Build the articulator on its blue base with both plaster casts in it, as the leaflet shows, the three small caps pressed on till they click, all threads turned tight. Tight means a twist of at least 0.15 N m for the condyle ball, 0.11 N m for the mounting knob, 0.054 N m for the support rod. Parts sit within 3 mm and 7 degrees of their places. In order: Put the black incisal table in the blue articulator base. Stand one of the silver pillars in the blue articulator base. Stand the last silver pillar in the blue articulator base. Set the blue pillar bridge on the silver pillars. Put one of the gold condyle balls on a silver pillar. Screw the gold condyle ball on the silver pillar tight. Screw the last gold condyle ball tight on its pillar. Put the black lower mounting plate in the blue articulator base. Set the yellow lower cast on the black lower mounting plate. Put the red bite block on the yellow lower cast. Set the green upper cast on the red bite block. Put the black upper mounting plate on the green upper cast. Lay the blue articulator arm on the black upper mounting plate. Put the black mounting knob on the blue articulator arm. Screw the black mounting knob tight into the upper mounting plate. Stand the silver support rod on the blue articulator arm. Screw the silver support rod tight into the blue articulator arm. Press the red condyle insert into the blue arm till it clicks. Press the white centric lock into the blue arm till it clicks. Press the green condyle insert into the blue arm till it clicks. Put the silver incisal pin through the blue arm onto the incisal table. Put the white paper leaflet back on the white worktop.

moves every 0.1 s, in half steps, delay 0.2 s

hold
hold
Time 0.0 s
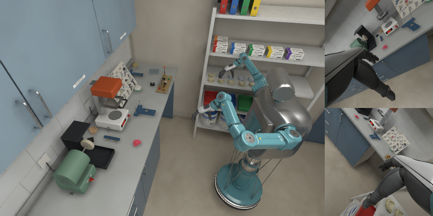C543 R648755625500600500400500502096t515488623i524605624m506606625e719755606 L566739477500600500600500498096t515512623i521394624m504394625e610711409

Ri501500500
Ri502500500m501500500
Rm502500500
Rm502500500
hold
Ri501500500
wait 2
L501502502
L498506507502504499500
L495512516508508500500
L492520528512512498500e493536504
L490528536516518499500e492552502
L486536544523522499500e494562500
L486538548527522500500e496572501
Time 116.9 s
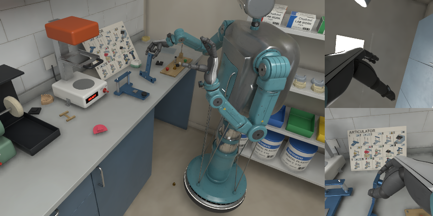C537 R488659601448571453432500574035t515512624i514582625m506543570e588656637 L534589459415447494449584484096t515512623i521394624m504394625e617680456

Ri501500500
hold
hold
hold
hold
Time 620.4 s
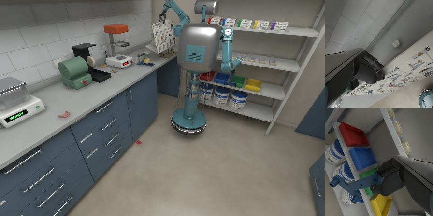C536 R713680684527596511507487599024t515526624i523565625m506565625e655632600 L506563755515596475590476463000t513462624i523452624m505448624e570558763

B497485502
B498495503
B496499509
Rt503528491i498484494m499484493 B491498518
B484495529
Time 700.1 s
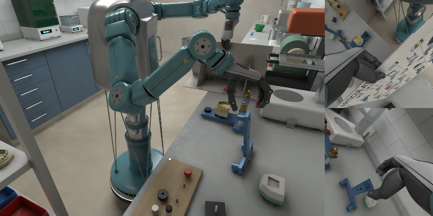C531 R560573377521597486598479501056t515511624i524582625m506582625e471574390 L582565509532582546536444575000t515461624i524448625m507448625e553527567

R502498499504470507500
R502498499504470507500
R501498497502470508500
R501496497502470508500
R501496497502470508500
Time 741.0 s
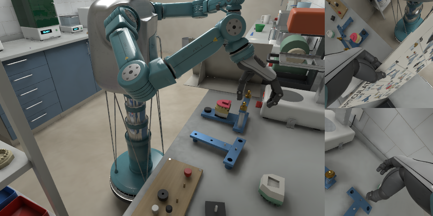C531 R568573379501600501590500456068t515505624i524588625m506589625e481557383 L585564515533582547536443574000t517461624i525448626m509449625e553527571

R507498389
R509502393
R508518398497502499500
R508538410497504499500
R505568441
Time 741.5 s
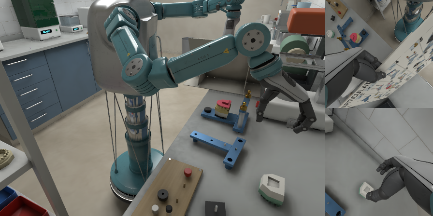C531 R571574350500600501589500454068t515505624i524588625m506589625e486552383 L585564515533582547536443574000t517461624i525448626m509449625e553527571

R504594475497502499500
R503606494
R502600499498502501500
R500578500
R499556503
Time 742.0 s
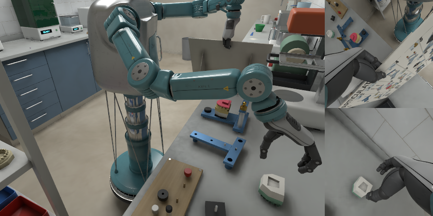C531 R572597341500600500588500452068t515505624i524588625m506589625e488558386 L585564515533582547536443574000t517461624i525448626m509449625e553527571

R498528501
R500508500
hold
R501500502
R501502502
R501516502500502500500
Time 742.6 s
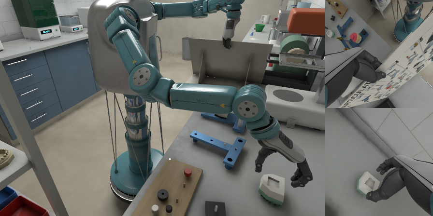C531 R572605341500600500588500452068t515505624i524588625m506589625e488561387 L585564515533582547536443574000t517461624i525448626m509449625e553527571

R502530499
R502542499
R502548499
R503544501
R500532500
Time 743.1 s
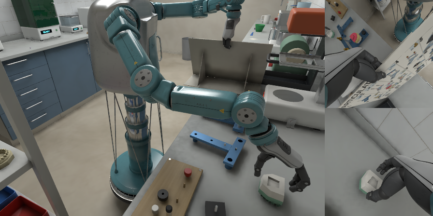C531 R572612341500600500587500451068t515505624i524588625m506589625e489563389 L585564515533582547536443574000t517461624i525448626m509449625e553527571

R500518500
R500506500500502500500
hold
hold
Rt500502500i500497500m500497500
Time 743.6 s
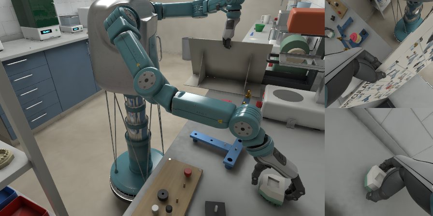C531 R573618341500600500587500450068t515505624i524588625m506589625e491564391 L585564515533582547536443574000t517461624i525448626m509449625e553527571

Rt500508500i500491500m500492500
Rt500512500i500488500m500488500
Rt500511500i500495500m500490500
Rt500499500i500499500m500501500
Rt501510499i499495500m500496499
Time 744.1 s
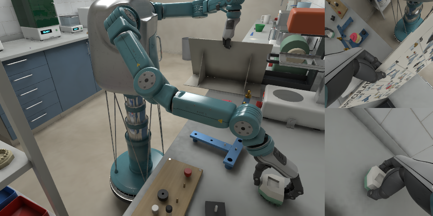C531 R573618341500600500587500450053t515512624i524580625m507581625e491564391 L585564515533582547536443574000t517461624i525448626m509449625e553527571

Rt501522497i499489499m500491498
Rt502530494i499485498m499486497
R500496500
R500478500t502530493i499484497m499485496
R499454503t502530494
R499434522 L498498501
R497424546
R495430570
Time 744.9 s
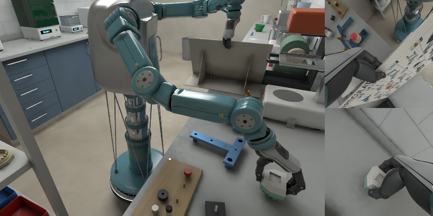C531 R572610343500600500587500450052t515513625i524579625m506580625e488563389 L585564515532582547536443574000t517461624i525448626m509449625e553527571

R493438587
R492444595e470496488
R492444595
R492446595
R493444596
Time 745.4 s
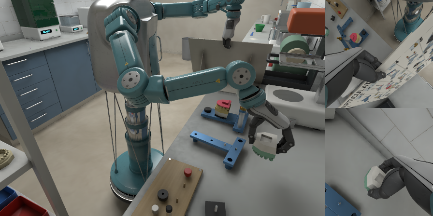C531 R570593365500600499587499450052t515513625i524579625m506580625e479563385 L585564515532582547536443574000t517461624i525448626m509449625e553527571

R493444596
R493444596
R493444596
R493444596
R495444595
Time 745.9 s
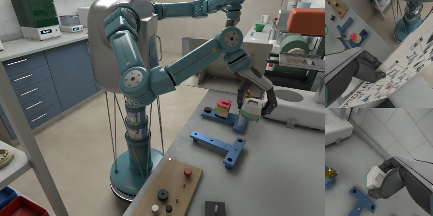C531 R568578391500600499587499450052t515513625i524579625m506580625e483562386 L585564515532582547536443574000t517461624i525448626m509449625e553527571

R495444595e556484516
R493444596e555462507
R493444596e557448506
R493444596e560440511
R495450595e556426509
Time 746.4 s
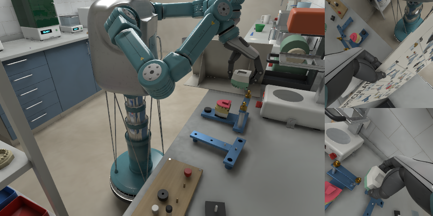C531 R565564417500600499587499450052t515513625i524579625m506580625e497556390 L585564515532582547536443574000t517461624i525448626m509449625e553527571

R495488584e539442507
R494532566e519472505
R497572539e490494490
R500594512e474508483
R500602500e471522487
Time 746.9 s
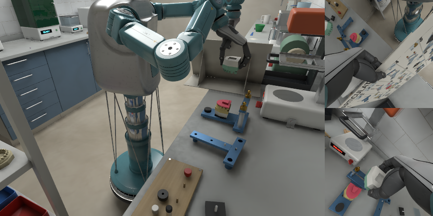C531 R564566436500600499587500450052t515513625i524579625m506580625e505545391 L585564515532582547536443574000t517461624i525448626m509449625e553527571

R500596500
R500576500
R499554498
R499526498
hold
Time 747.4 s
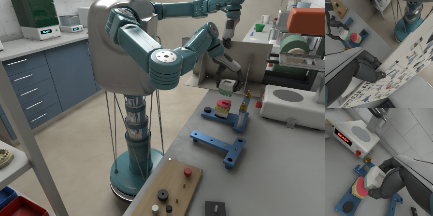C531 R564589436500600500587500450052t515513625i524579625m506580625e499552389 L585564515533582547536443574000t517461624i525448626m509449625e553527571

hold
R499510503500496500500
R498522504500492500500
R497524502500490500500
R498520501500492500500
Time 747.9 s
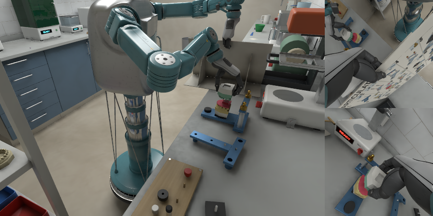C531 R563592436500600500588500453052t515513625i524579625m506580625e498553389 L585564515533582547536443574000t517461624i525448626m509449625e553527571

R498512501
hold
hold
R501502502
R503504501501500502500
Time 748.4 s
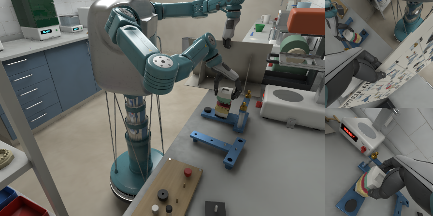C531 R563595436500600500590500456052t515513625i524579625m506580625e496554389 L585564515533582547536443574000t517461624i525448626m509449625e553527571

R503508501
R500510500
R498512501
R500510500
R500506500500498500500
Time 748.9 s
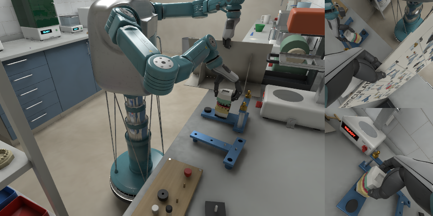C531 R563598436499600500590501456052t515513625i524579625m506580625e496555389 L585564515533582547536443574000t517461624i525448626m509449625e553527571

Lt503473487
R500500500500498500500
hold
hold
R500502500t501516498i499492499m500493499
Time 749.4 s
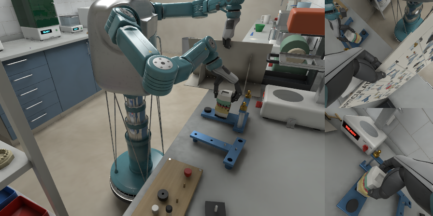C531 R563598436499600500590501457053t515512625i524580625m506580625e496555389 L584564515533582547536443574000t517460624i525448626m509448625e553527571

Rt501500500i500499500m500499500
Rt500499500i500501500m500501500
Rt500499500i500502500m500502500
Rt500499500i500502500m500502500
Rt500498500i500503500m500503500
Rt500492500i500508500m500508500
Rt500494500i500506500m500506500
Rt500497500
hold
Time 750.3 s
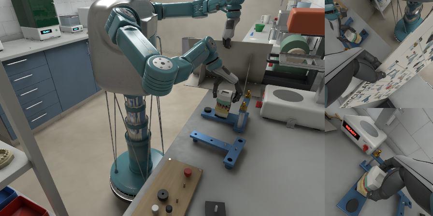C531 R563598436499600500590501457069t515504625i524588625m506588625e496555389 L585564515533582547536443574000t517460624i525448626m509448625e553527571

R500486500t500501500
R500464500
R500438500
R500416500
R500408500e520458498
R500416500
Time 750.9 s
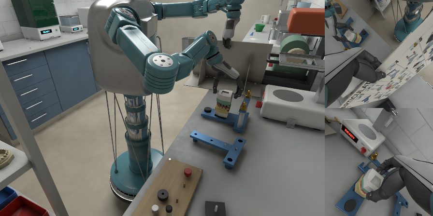C531 R563589436499600500590501457069t515505625i524588625m506589625e498551388 L585564515533582547536443574000t517460624i525448626m509448625e553527571

R500440500
R500474500
R500494500
hold
hold
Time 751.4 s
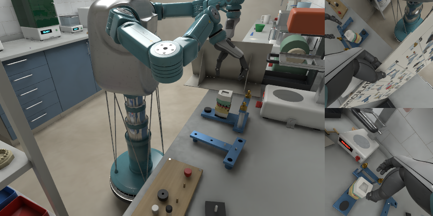C531 R563573436499600500590501457069t515505625i524588625m506589625e501545389 L585564515533582547536443574000t517460624i525448626m509448625e553527571

hold
R503500494
R508498482501498502500e495502499
R511496468501498506500e487512494
R513496455501498506500e485514495
R516494440502496508500e479516491
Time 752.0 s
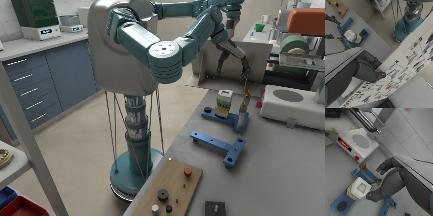C531 R565573433497600501591503458069t515505625i524588625m506589625e500546388 L584564515533582547536443574000t517460624i525448626m509448625e553527571

R514494425504496507500e474516492
R512496410504496507500e471518489
R506496395504494507500e468518489
R498498381506492506500e463518489
R486500369506492506500e458516487
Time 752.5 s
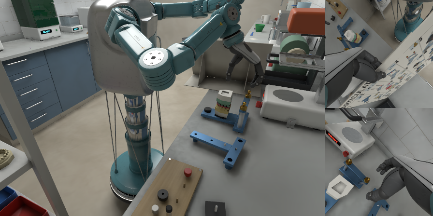C531 R568571411490599504592511463069t515505625i524588625m506589625e493550385 L584564515533582547536443574000t517460624i525448626m509448625e553527571

R473502363505490504500e456514488
R461504356503490501500e454510488
R451504355502490496500e454508488
R439506360500490496500e454504488
R432506366499492494500e455502489
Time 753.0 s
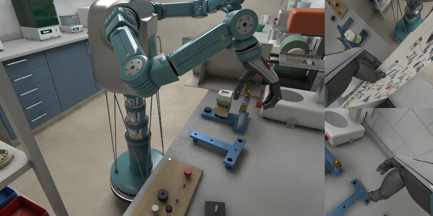C531 R561572374487599509595515472069t515505625i524588625m506589625e481554382 L585564515533582547536443574000t517460624i525448626m509448625e553527571

R429504377496492493500e458500492
R426502388495492491500e461496493
R428502403492492491500e464496493
R431500417491494492500e469496495
R440500433492494493500
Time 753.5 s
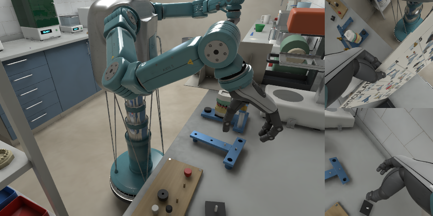C531 R543573341494600506598507479069t515505625i524588625m506589625e470553379 L585564515533582547536443574000t517460624i525448626m509448625e553527571

R453500447493496495500
R464500461495498496500
R474500476496498498500
R489500488
hold
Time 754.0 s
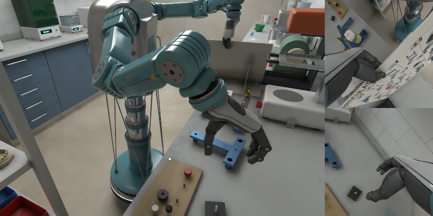C531 R531573327500600501598500482069t515505625i524588625m506589625e465552378 L584564515533582547536443574000t517460624i525448626m509448625e553527571

R500500500
hold
hold
R500530500t500504500i500496500m500496500
R500562500t500506500m500497500
R500588500t500501500i500498500m500498500
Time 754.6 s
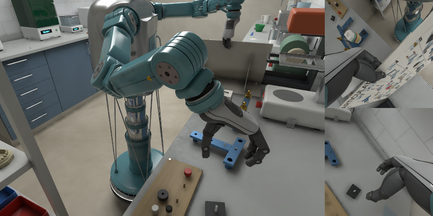C531 R531574327500600500598500482069t515505625i524588625m506589625e465553379 L585564515533582547536443574000t517460624i525448626m509448625e553527571

R500598500499500498500t500503500i500497500m500498500
R500602500t501512499i499493500m500493499
R500596500t500503500i500498500m500498500
R500578500t500497500i500503500m500502500
R498556501
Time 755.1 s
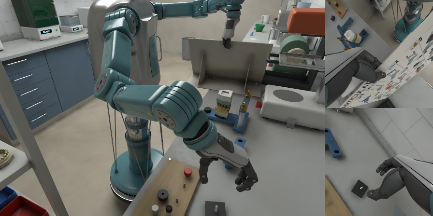C531 R531598327500600500598500482051t516515624i523581625m506582625e464565383 L584564515533582547536443574000t517460624i525448626m509448625e553527571

R498528501
hold
hold
hold
hold
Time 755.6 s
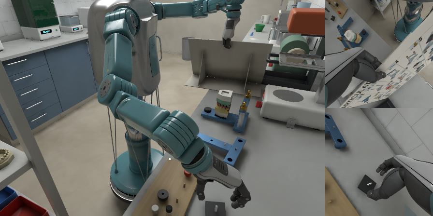C531 R531608327500600500598500482060t515509624i524585625m506585625e465567385 L585564515533582547536443574000t517460624i525448626m509448625e553527571

R502514499
R502528499
R503542501
R500548500
R498544501
R500532500
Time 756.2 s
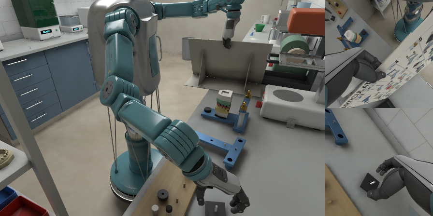C531 R531617327500600500598500482060t515509624i524585625m506585625e466569386 L585564515533582547536443574000t517460624i525448626m509448625e553527571

R500518500
hold
hold
hold
Rt500506500i500494500m500495500
Rt500511500i500488500m500489500
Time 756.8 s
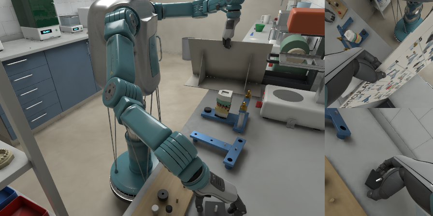C531 R531621327500600500598500482060t515509624i524585625m506585625e467570387 L585564515533582547536443574000t517460624i525448626m509448625e553527571

Rt500512500i500488500m500488500
Rt500501500i500499500m500499500
Rt501507499i500499500m500500499
Rt501514498i499496499m500497499
Rt501515497i499494499m500495499
Rt501516497i499490498m500492498
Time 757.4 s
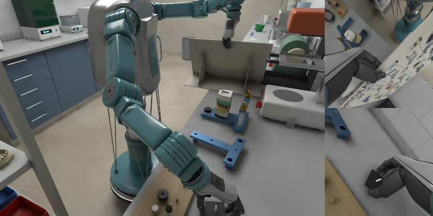C531 R531621327500600500598500482047t515516625i524578626m506578625e467570387 L585564515533582547536443574000t517460624i525448626m509448625e553527571

R500488500m500491498
R500466500501502502500i499490499
R505444513
R512430537500504500500
R520430562500506500500
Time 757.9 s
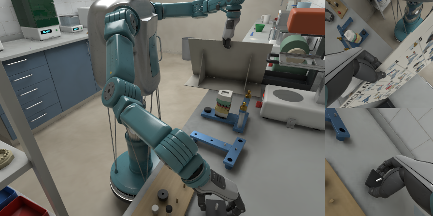C531 R531616327500600500598501481045t515517624i524577625m506577625e465569386 L585564515533582547536443574000t517460624i525448626m509448625e553527571

R526442584500508500500
R529450594502508499500
R531454598502506499500
R531454598502506499500
R531454598503506501500
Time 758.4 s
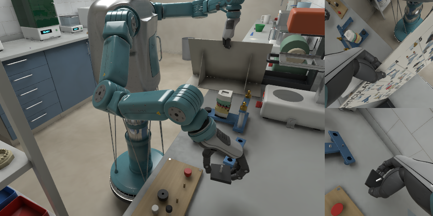C531 R537600347500600499597500475045t515517624i524577625m506577625e458575390 L585564515532582547536443574000t517460624i525448626m509448625e553527571

R533452597503506501500
R533452597500506500500e528506505
R530454596500506500500
R530454596502506499500
R530454596502508499500
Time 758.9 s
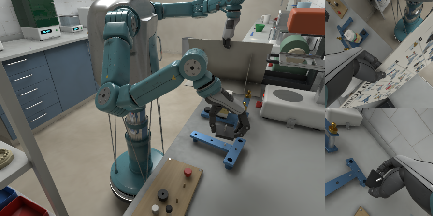C531 R545587374500600499595500469045t515517624i524577625m506577625e463577392 L585564515532582547536443574000t517460624i525448626m509448625e553527571

R533452597502508499500e557478490
R533452597503506501500e556456477
R530452596501506502500e558442473
R530452596500506500500e571438482
R531452598502506499500e581446497
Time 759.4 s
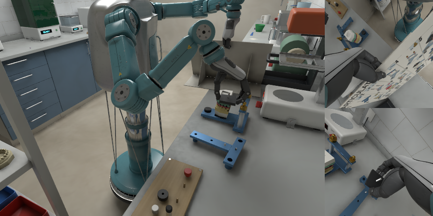C531 R553574400500600500593500463045t515517624i524577625m506577625e478568388 L585564515532582547536443574000t517460624i525448626m509448625e553527571

R531454598502506499500e590450512
R531454598503506501500e594446522
R529476590503506501500e576444519
R525516578502506499500e547460514
R517554553502506499500e516480504
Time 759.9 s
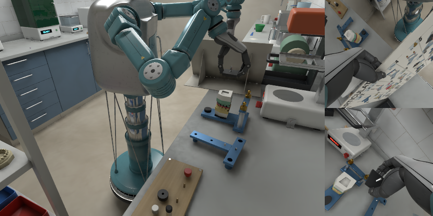C531 R561562427499600500590500457045t515517624i524577625m506577625e501553391 L585564515533582547536443574000t517460624i525448626m509448625e553527571

R507582524502506499500e489500493
R500586504502506499500e476518491
R497570499
R500544500
R500518500500500500500
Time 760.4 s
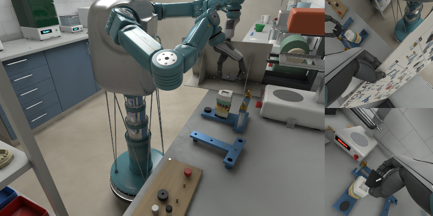C531 R563579436500600500588500452045t515517624i524577625m506577625e500554391 L584564515533582547536443574000t517460624i525448626m509448625e553527571

hold
hold
R498512501499496498500
R497524502501490497500
R497526502501490497500
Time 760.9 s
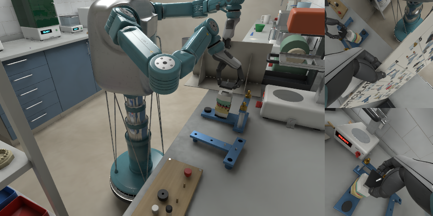C531 R563584436500600500588500453045t515517624i524577625m506577625e499555391 L585564515533582547536443574000t517460624i525448626m509448625e553527571

R498522501501492497500
R501514502
hold
hold
hold
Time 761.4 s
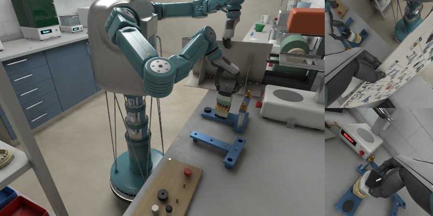C531 R563589436502600501591499458045t515517624i524577625m506577625e496557389 L585564515533582547536443574000t517460624i525448626m509448625e553527571

R500502500
R500504500
R500506500
R500506500
R500508500
R500508500
hold
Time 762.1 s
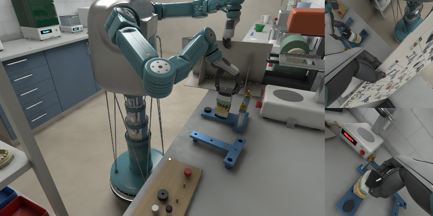C531 R563590436502600501591499458045t515517624i524577625m506577625e495558390 L585564515533582547536443574000t517460624i525448626m509448625e553527571

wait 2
Rt500508499i500496499m500496499
Rt499500500i500499500m500499500
Rt500499500i500501500m500501500
Rt500499500i500502500m500502500
Rt500499500i500502500m500502500
Rt500498500i500503500m500503500
Rt500493500i500506500m500506500
Rt500494500i500505500m500504500
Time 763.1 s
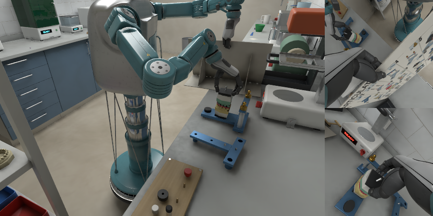C531 R563591436502600501591499458050t515514624i524579625m507580625e495558390 L584564515533582547536443574000t517460624i525448626m509448625e553527571

Rt500496500m500503500 Lt502474487
Rt500499500
R500492500
R500476500
R500456500
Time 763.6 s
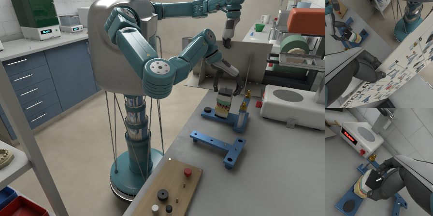C531 R563591436502600501591499458061t515509624i524585625m507585625e495558390 L585564515533582547536443574000t517460624i525448626m509448625e553527571

R500438500
R500434500
R500440500
R498458501
R500480500
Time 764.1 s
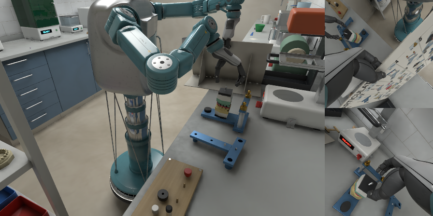C531 R563577436502600501591499458061t515509624i524585625m507585625e499552390 L585564515533582547536443574000t517460624i525448626m509448625e553527571

hold
R500500500
hold
hold
R498500501501494502500
R496502500502484503500e489512497
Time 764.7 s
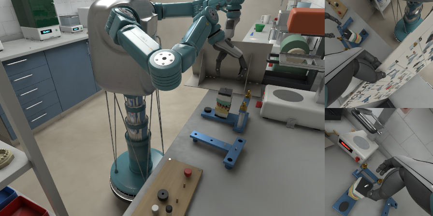C531 R563573436502600501591499458061t515509624i524585625m507585625e500551390 L585564515533582547536443574000t517460624i525448626m509448625e553527571

R492502498501472506500e481528499
R492502493501464506500e475538501
R490500487502462503500e471540503
R489500481500462500500e465540500
R489500477498466497500e465536500
